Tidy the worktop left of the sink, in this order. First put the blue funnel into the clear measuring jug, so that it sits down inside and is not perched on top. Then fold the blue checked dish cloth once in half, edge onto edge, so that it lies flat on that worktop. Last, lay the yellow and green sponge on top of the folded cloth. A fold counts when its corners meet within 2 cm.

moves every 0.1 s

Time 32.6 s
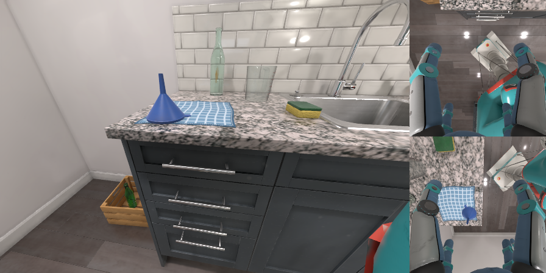C527 R532426326500600500419500441126t500427623i572500623m500572623r428500623e586408293 L468454289500600500581500559126t500573623i573500623m500427623r427500623e424415233

R500499499 L500499499
R501496499 L501496499
R501489499e500490498 L501489499e497499505
R501481499e501482499 L501481499e495494508
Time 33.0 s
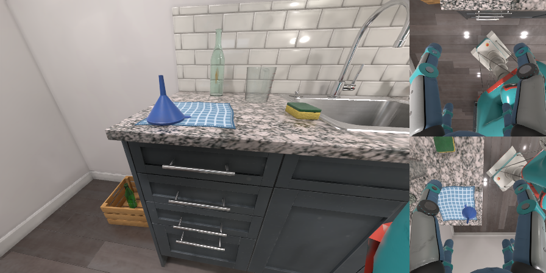C527 R532426326500600499419500441126t500427623i572500623m500572623r428500623e586409293 L468453289500600500581500559126t500573623i573500623m500427623r427500623e424417233

R500475499e500477499 L500475499e496488507
R500473499e498477499 L500473499e499486505
R500474499e498478500 L501475500e500485504
R500477500e500479501 L500477500e499485504
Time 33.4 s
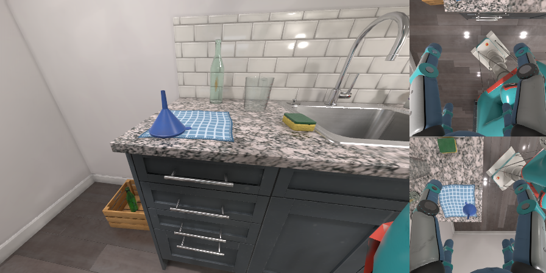C527 R532425326500600500419500441126t500427623i572500623m500572623r428500623e585408293 L468452289500600500581500559126t500573623i573500623m500427623r427500623e423420236

R501478500e501479501 L500478500e499485504
R500481500e503480501 L500481499e498486504
R500488499e504485501 L501488499e496491504
Le498498504
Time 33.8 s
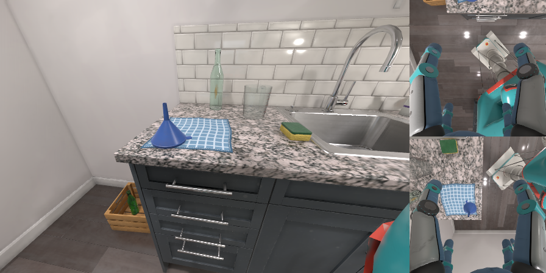C527 R532426326500600499419500441126t500427623i572500623m500572623r428500623e586408293 L468454289500600500581500559126t500573623i573500623m500427623r427500623e422423238

L500499500
hold
hold
hold
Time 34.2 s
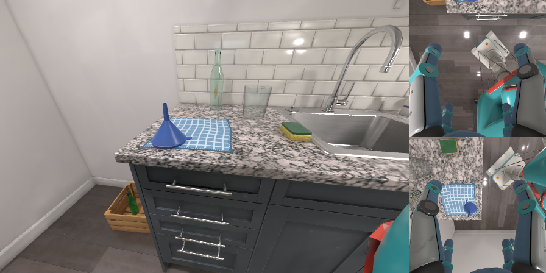C527 R532427326500600499419500441126t500427623i572500623m500572623r428500623e586409293 L468454289500600500581500559126t500573623i573500623m500427623r427500623e422424238

R502505499499500502500 L500501501501500500500t500492500i492500500m500508500r508500500
R505514498498500503500 L500505505503501499500t500488500i488500500m500512500r512500500e497499498
R508527498496501506500 L500510510505502499500t500489500i489500500m500511500r511500500e495498496
R511538496494501508500 L499515513507502499500t500491499i489500499m500511499r511500499e493502498
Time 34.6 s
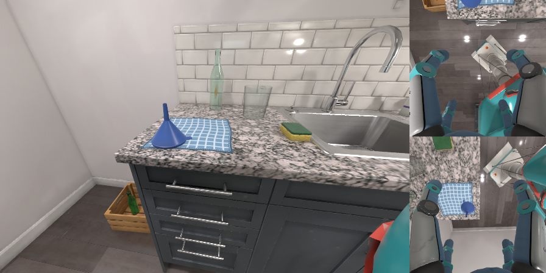C527 R534436325494600495419492442126t500427623i572500623m500572623r428500623e593412295 L468458293502600505582496557108t500560623i560500623m500440623r440500623e421424237

R513546496492501509500 L498520517509503498500t500494500i489500500m500511500r511500500
R513548496492502510500 L497524520510503497500t500495500i489500500m500511500r511500500
R512549496492502510500 L496526522511503496500t500495500i488500500m500512500r512500500
R512550495492501510500 L497527522511504497500t500494500i488500500m500512500r512500500e484523505
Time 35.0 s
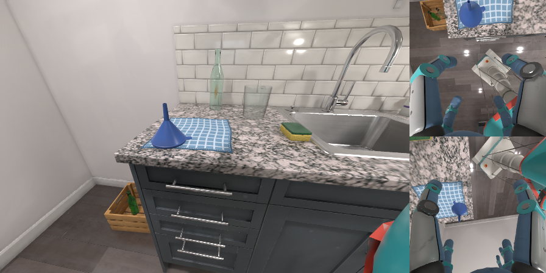C527 R539457323479596484420474446126t500427623i572500623m500572623r428500623e609428302 L466469302507598520584484552087t500553623i547500623m500453623r453500623e415429238

R513550495491501510500 L497527522511504497500t500492500i488500500m500512500r512500500
R512550496491502510500 L497527522511504497500t500491500i489500500m500511500r511500500
R510550497491502511500e525562505 L496526522512504497500t500491500i495500500m500505500r505500500
R507549497491501512500e521560499 L497527522512504497500t500491500i496500500m500504500r504500500
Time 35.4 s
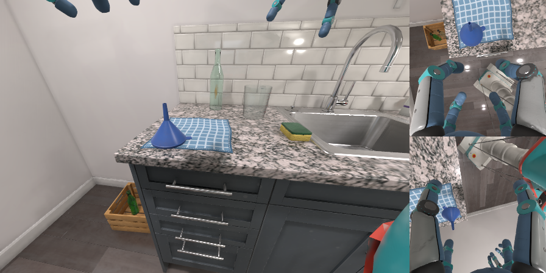C527 R543479321463589472425454452126t500427623i572500623m500572623r428500623e622454306 L465481312513593536586472543065t500542623i536500623m500464623r464500623e409438240

R503546499490502513500 L497527522512504497500t500498500i495500499m500505499r505500499
R498542500489502513500 L497527522511504497500t500489498i481500495m500519495r519500495
R492536502489502513500 L496527522511503497500t500495500i499500500m500501500r501500500
R486529504489502514500 L497527522511503496500t500496500
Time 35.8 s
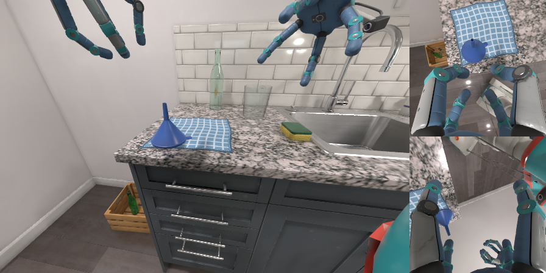C527 R540496321446574460435433464126t500427623i572500623m500572623r428500623e627473304 L464492322519585550586461533049t500534623i528500622m500472622r472500622e405448241

R480521506489502514500 L498527522511503497500
R475514508489502514500e490519511 L498528522510503497500
R470507509489502514500e486523515 L499528521509503498500
R465501510489503515500 L500528521507503498500
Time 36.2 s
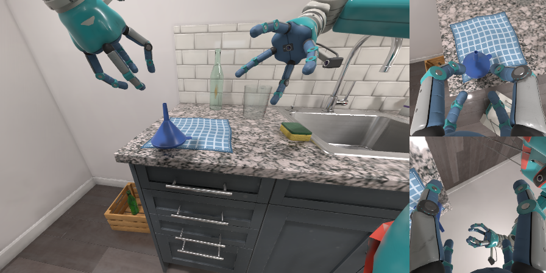C527 R528502324431553451451416478126t500427623i572500623m500572623r428500623e624482308 L463505332525576560586454523054t500534623i533500623m500467623r467500623e404459243

R463497512489503514500 L502528520506502498500
R462495512489502514500 L503528518504501499500
R462495511489502514500 L505525514
R465496509490502512500 L505519512501500500500
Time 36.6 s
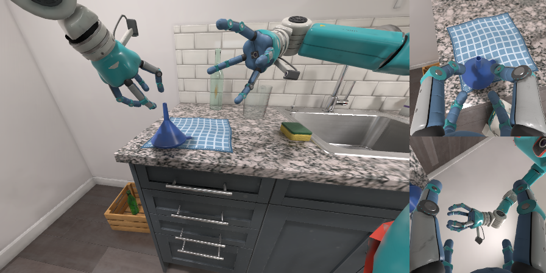C527 R513500329422532447467406492126t500427623i572500623m500572623r428500623e613495316 L465515339527573562585452519054t500534623i533500623m500467623r467500623e408469246

R474496507493502509500 L504513508501500500500
R484496504496501506500 L503508504
R493497501498501503500 L501503501
hold
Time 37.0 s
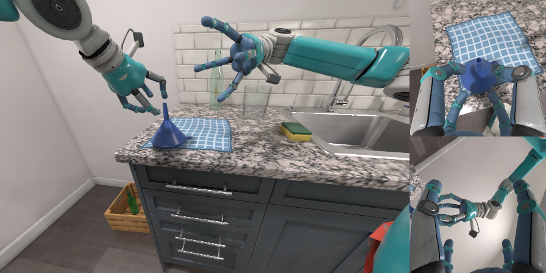C527 R505499331418520446476403500126t500427623i572500623m500572623r428500623e606502319 L466520342527573563585452519054t500534623i533500623m500467623r467500623e411472248

R501499499
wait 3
R501498499 L501497499
R502497499
L501497499
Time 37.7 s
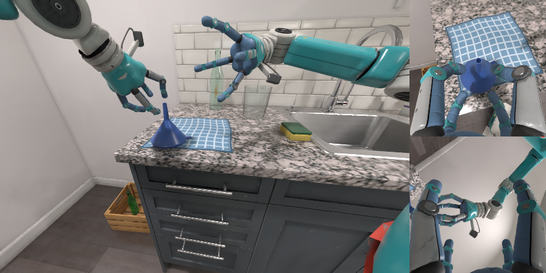C527 R505499331418520446476403500126t500427623i572500623m500572623r428500623e606502318 L466520342527573563585451519054t500534623i533500623m500467623r467500623e411472248

hold
hold
hold
L502503502t500496500i495500500m500505500r505500500
L503507506
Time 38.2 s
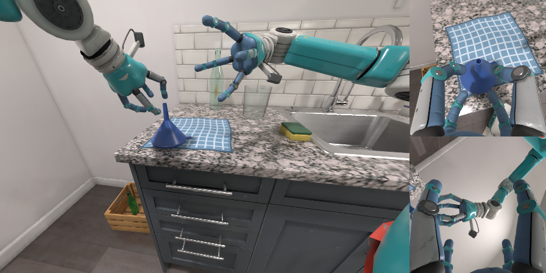C527 R505498331418520446476403500126t500427623i572500623m500572623r428500623e606502318 L466520342527573563585451519050t500532623i531500623m500469623r469500623e411472248

L506513511t500496500i495500500m500505500r505500500
L507517515t500496500i495500500m500505500r505500500
L507518515t500496500i495500500m500505500r505500500
L506516513t500496500i495500500m500505500r505500500
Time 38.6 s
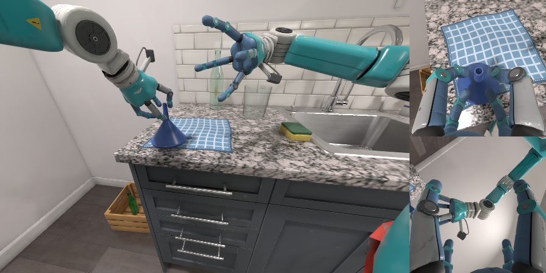C527 R505499331418520446476403500126t500427623i572500623m500572623r428500623e606502318 L469528349528573563585451519039t500527623i525500623m500475623r475500623e419477251

L505511510t500496500i495500500m500505500r505500500
L503506506t500496500i495500500m500505500r505500500
Lt500496500i495500500m500505500r505500500
L501499500t500496500i495500500m500505500r505500500
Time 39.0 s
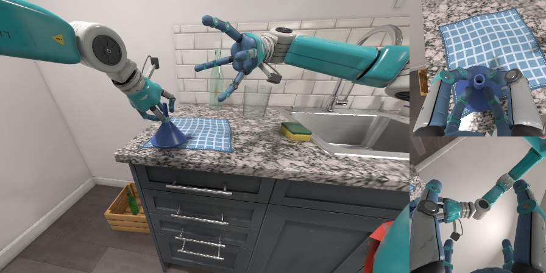C527 R505499331418520446476403500126t500427623i572500623m500572623r428500623e606502318 L470531351527573563585451519030t500523623i521500623m500479623r479500623e423480253

Lt500496500i495500500m500505500r505500500
Lt500496500i495500500m500505500r505500500
Lt500496500i495500500m500505500r505500500
Lt500496501m500506500r501500500
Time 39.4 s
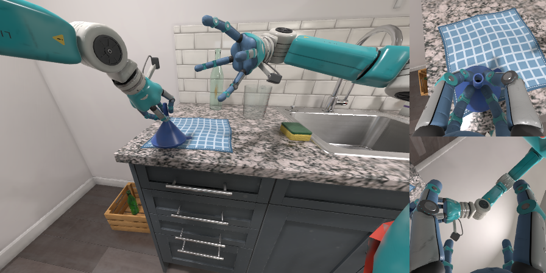C527 R505498331418520446476403500126t500427623i572500623m500572623r428500623e606502318 L470531351527573563585451519020t500518623i516500624m500485624r484500624e424480253

Lt500498499i495500498m500504498r505500498
Lt500493497i488500494m500511494r513500494
Lt500488493i481500489m500517489r519500489
L500498499t500487493i480500488m500519488r521500488
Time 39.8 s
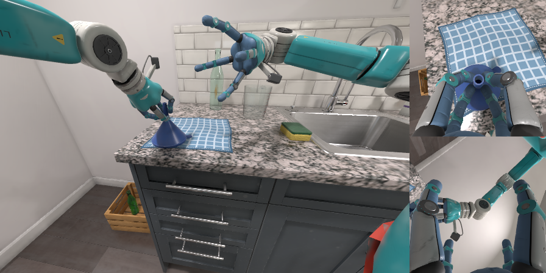C527 R505499331418520446476403500126t500427623i572500623m500572623r428500623e606502318 L470531351527573563585452519017t500516623i514500623m500486623r484500624e424480253

L500492500m500520488r521500487
L500485499501500499500t500489494
L500476496502501498500i482500490
L498470492504502495500m500516490r518500489
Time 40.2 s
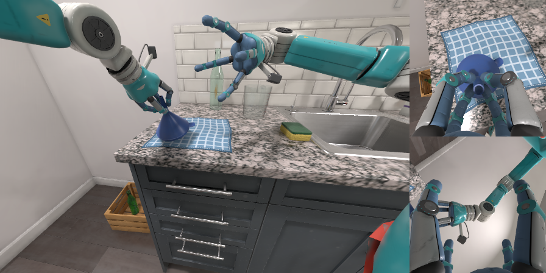C527 R505499331418520446476403500126t500427623i572500623m500572623r428500623e606502318 L470523350530571564584449517014t500515622i513500622m500488622r487500622e421477252

L497473485507503491500t500494497i488500494m500510495r512500494
L496481479509504488500
L495490476510505487500
R500499499 L495495475510505486500t500493496i487500493m500512494r514500493
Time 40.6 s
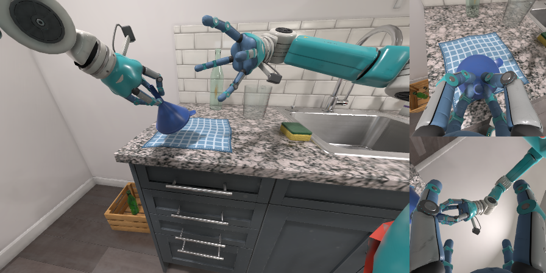C527 R505499331418520446476403500126t500427623i572500623m500572623r428500623e606502318 L468516342545555570575434504014t500515622i513500622m500488622r486500622e406479245

R498502498502499501500 L495498475511505485500t500493497i488500494m500511495r513500494
R496505496503499502500 L495499475511505485500m500511494
R491507494504499503500 L495499474511505485500e477520473
R488509492504499503500e491513499 L497499474511506485500e481517475
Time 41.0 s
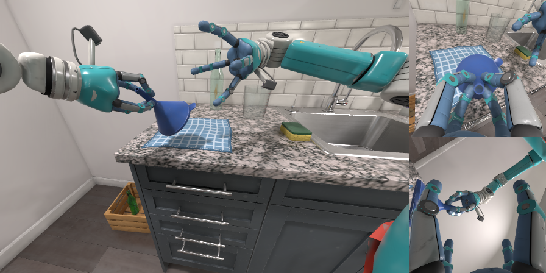C527 R502502330418520446479402495126t500427623i572500623m500572623r428500623e605504318 L466516331560532573558419488014t500516622i513500622m500488622r486500623e395489233

R488506491503499503500 L497499477510505486500e488527476
R489504492 L497499480509504488500e498549472
R490502492501500500500 L498498480509505489500
R490502492501500500500 L499498477510506487500
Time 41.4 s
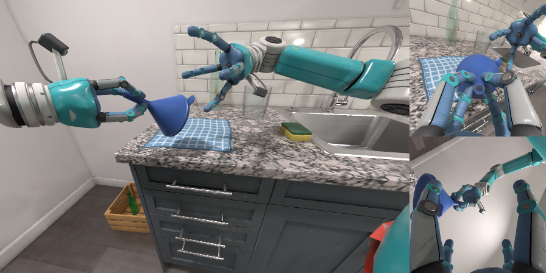C527 R497504326418520446481402493126t500427623i572500623m500572623r428500623e602508319 L464515322569510572541413473014t500516622i513500622m500488622r486500623e393508221

R490501492 L497498475511505486500
R490501493 L496498475512505485500
R491501493 L496498475512505485500r513501493
R491501492 L496498475512505485500i488501494r513501493
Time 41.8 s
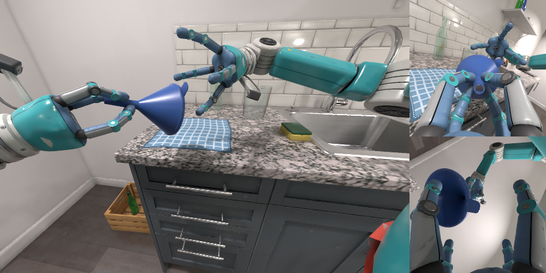C527 R493505324418520446481402493126t500427623i572500623m500572623r428500623e599509320 L462514312573483566518412457014t500516622i513500622m500488622r486500623e408533207

R491501493 L496498476512505486500t500493496i488501494r513501493
R491501493 L497499478511505486500i488501494r513501493
R492501494 L497498481509504488500i488501494r513501493
R495501495 L498498486507503491500
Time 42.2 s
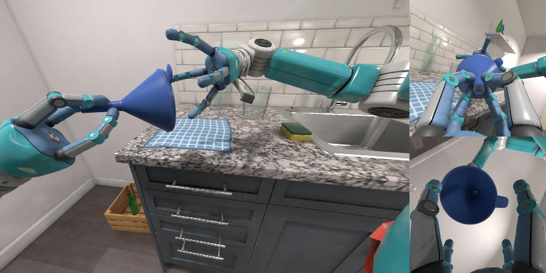C527 R489506321418520446481402493126t500427623i572500623m500572623r428500623e597510320 L460514304571462558501417445014t500515622i513500622m500488622r486500623e421543200

R497500497 L499498491504501495500
hold
hold
hold
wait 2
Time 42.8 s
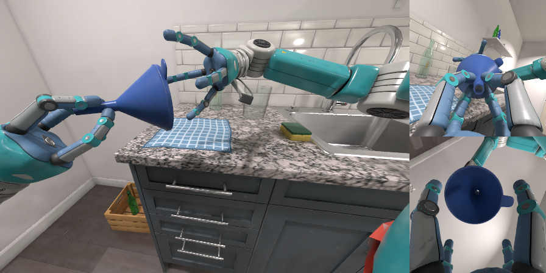C527 R489506321418520446481402493126t500427623i572500623m500572623r428500623e597510320 L460513301570456556496419442014t500515622i513500622m500488622r486500623e423545199

L501500500500501500500
hold
L501499500
Li488501494r513501493
Li488501494r513501493
Li488501494r513501493
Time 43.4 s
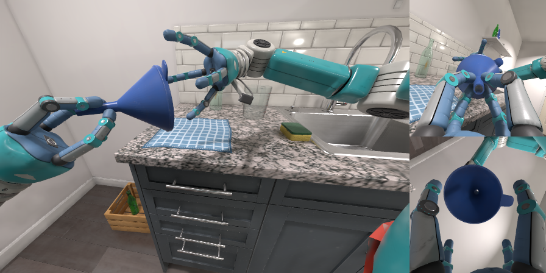C527 R489506321418520446481402493126t500427623i572500623m500572623r428500623e597510320 L460514302571456556496419442014t500515622i513500622m500488622r486500623e423545200

R499501498499500501500 Li488501494r513501493
R498504496498500503500 Li488501494r513501493
R496509494496500506500 Lt500493497i488502494r513502493
R493513491495501509500 Li488502494r513502493
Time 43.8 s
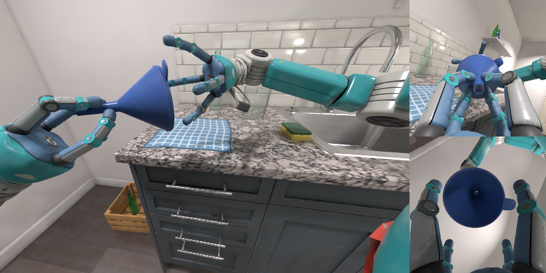C527 R487509319417512445487401497126t500427623i572500623m500572623r428500623e596514318 L460514302571456556496419442014t500516622i513500622m500488622r486500623e423545200

R490514489495501509500 Li488502494r513502493
R488512488495500507500 Li488502494r513502493
R488507489497500504500 Li488502494r513502493
R489503491498500502500 Li488502494r513502493
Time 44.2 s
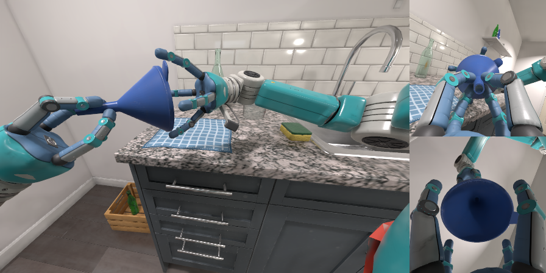C527 R482513314416501446496400503126t500427623i572500623m500572623r428500623e592523313 L460514302571456556496419442014t500516622i513500622m500488622r487500623e423545200

R492500494 Li488502494m500510495r513502493
R495500496 Li488502494r513502493
Li488502494r513502492
Li488502494r513502492
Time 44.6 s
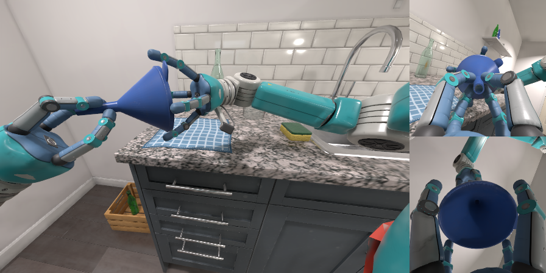C527 R480514313416501446497400504126t500427623i572500623m500572623r428500623e590524313 L460514302571456556496419442014t500516622i513500622m500488622r487500622e423545200

Li488502494r513502493
Li488502494r513502493
Rt500503500i497500500m500497500r503500500 Li488502494r513502493
Rt500505500i495500500m500495500r505500500 Li488502494r513502493
Li488502494r513502493
Rt500504500i496500500m500496500r504500500 Li488502494r513502493
Rt500503500i496500500m500496500r504500500 Li488502494r513502493
Rt500503500i496500500m500496500r504500500 Li488502494r513502493
Rt500503500i496500500m500496500r504500500 Li488502494r513502493
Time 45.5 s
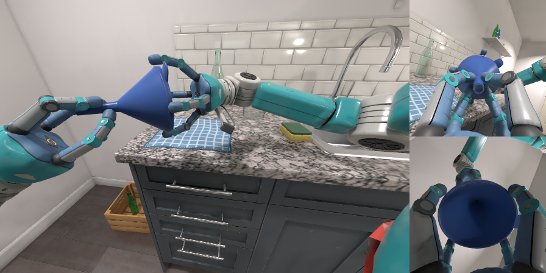C527 R480514313416501446497400504115t500435623i564500624m500564624r436500624e590524314 L460514302571456556496419442014t500516622i513500622m500488622r487500622e423545200

Rt500503500i496500500m500496500r504500500 Li488502494r513502493
Rt500503500i496500500m500496500r504500500 Li488502494r513502493
Rt500503500i501500500m500496500r504500500 Li488502494r513502493
Rt500501500i498500500m500499500r502500500 Li488502494r513502493
Rt500505501i489500501m500491501r509500501 Li488502494r513502493
Rt500510501i481500501m500484501r516500501 Li488502494r513502493
Rt500513501i480500501m500481501r519500501 Lt500492496i488502494r513502493
Li488502494r513502493
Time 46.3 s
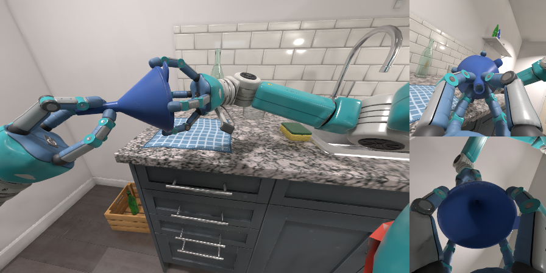C527 R480514313416501445497400504106t500440623i560500623m500559624r441500624e590524314 L460514302571456556496419442014t500515622i513500622m500488622r487500622e423545200

Li488502494r513502494
Li488502494r513502494
Li488502494r513502493
Li488502494r513502493
Li490503496r511503496
Lt500499500i499502500m500502499r502502500
Lt500521507i525502506m500481506r480502506
Lt500540506i557501501m500456505r439501499
Lt500548500i571500489m500448501r424500487
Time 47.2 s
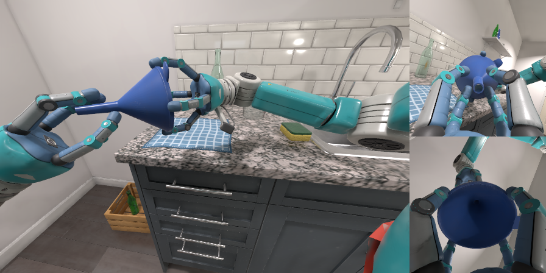C527 R480514313416501446497400504105t500440623i560500623m500558624r441500624e590524314 L460514302571456556496419442052t500536629i537500629m500470628r465500629e423545200

Lt500536495r439500479
Lt500520495m500475494r470500484
Li511500493r488500491
Lt500504499i510500492r495500495
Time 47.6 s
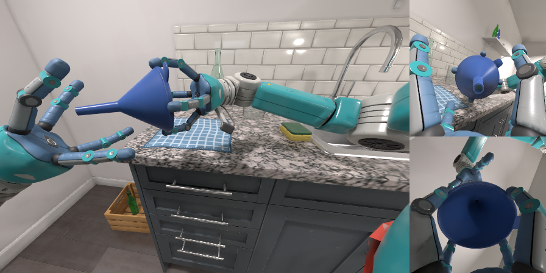C527 R480514313416501446497400504105t500440623i560500623m500558624r441500623e590524314 L460514302571456556496419442126t500572624i588500615m500430624r406500611e423545200

R501498500 L500499499t500497500m500501499
R506496503 L497501496t500488500i506500495m500511500
R512493507e506499498 L492504493m500511500
R522489515502500499500 L486508490497499501500t500494500m500502500
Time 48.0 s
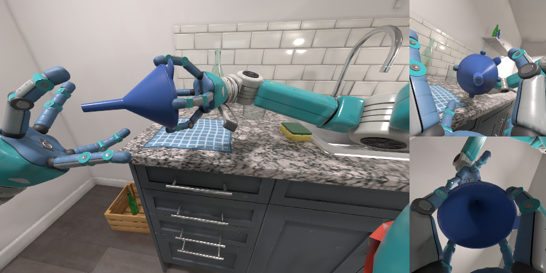C527 R482512315416501446497400504105t500440623i560500623m500558624r441500623e591523313 L458515300571456556496419442112t500562624i596500609m500437624r407500612e423545198

R530485522503500497500 L483511489494498502500t500498500i499500501m500506501r497500498
R533482528505501493500 L485510493490497503500t500501499i501500500m500503499r496500497
R533482532507501490500 L490508498487496504500t500500499m500502499
R531482534508502487500 L495505503485496504500m500499500
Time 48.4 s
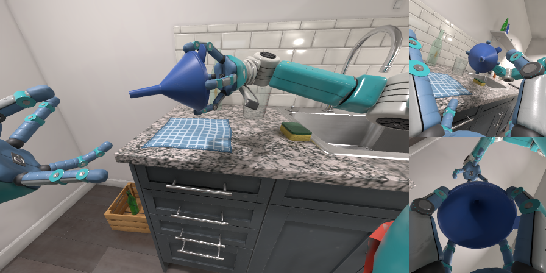C527 R496507327416513447487401496105t500440623i560500623m500558624r441500624e600512317 L452519298570468564502411454107t500561623i597500608m500441623r405500610e416544191

R529483534509502486500e513461513 L498503506484495504500t500492501i498500502m500510501r501500500
R527484534510502485500e509462512 L499503508484495505500t500498500i500500499m500503500r499500499
R526484533510502485500e505464511 L499503508484495505500t500494501i499500501m500511501r500500499
R526484533510502484500 L499502508484495504500t500502499i502500498m500495499r498500498
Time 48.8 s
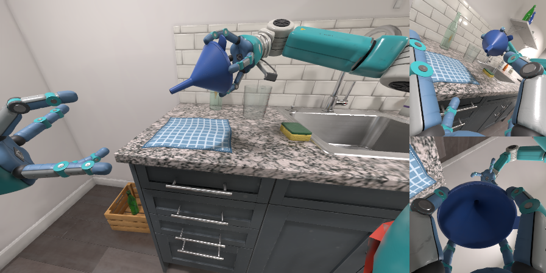C527 R508501341421538453465408484105t500440623i560500623m500558624r441500623e605495322 L451522301566489574510403476097t500557624i594500611m500446624r407500611e402535191

R526484533510502485500 L500502507485494504500r497500497
R525485530510501486500 L500502507486494504500r498500498
R522487527509501487500 L500501506487495503500
R521488527508502487500 L499501506488494502500t500501500r496500496e467418536
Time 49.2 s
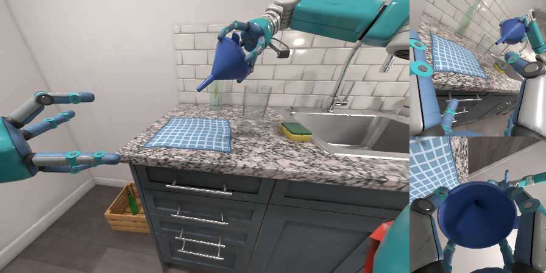C527 R519496355430561461446420472105t500440623i560500623m500558624r441500623e604482326 L452524305560508579517401497104t500559623i595500610m500441623r409500613e383511200

R523487528509502487500 L498502507487493502500e481417540
R525485530510502486500 L497503508486492503500
R526485532510502485500 L497502508485492504500
R526485532510502485500 L499503508485492504500
